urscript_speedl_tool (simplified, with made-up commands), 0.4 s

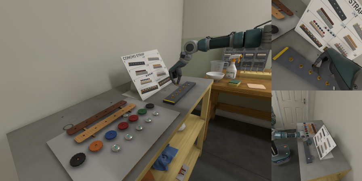R 236 271 755, 12 99 -11, -78 16 60, 0, tips 16 39 124, 17 56 125, 7 44 66, -10 42 59, -22 40 53. Base. Camera 352, -3 37 93, 100 9 0

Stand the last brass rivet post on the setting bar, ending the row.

speedl(in_tool([-0.232, -0.032, 0.005, 0.01, 0.00, 0.09]), a=5)
rq_move(255)
set_thumb([0.000, 0.000, 0.000])
set_index([0.000, 0.000, 0.000])
set_middle([0.000, 0.000, 0.000])
set_ring([0.000, 0.000, 0.000])
set_little([0.000, 0.000, 0.000])
set_base([0.000, 0.000, 0.000])
